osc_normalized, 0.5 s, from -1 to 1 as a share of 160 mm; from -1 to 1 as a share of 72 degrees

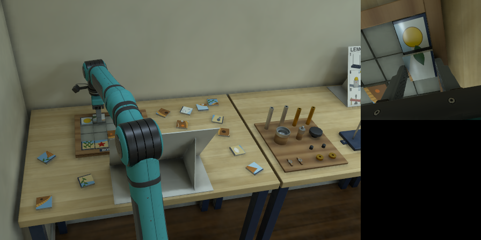R 787 271 40, 0 0 -100, 98 18 0, 50. Base. Camera -489 56 1010, 79 -9 -61, -6 -100 7

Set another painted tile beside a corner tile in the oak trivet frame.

[0.003, -0.008, -0.046, 0.000, 0.000, 0.000, 0.28, 0.000, 0.000, 0.000]
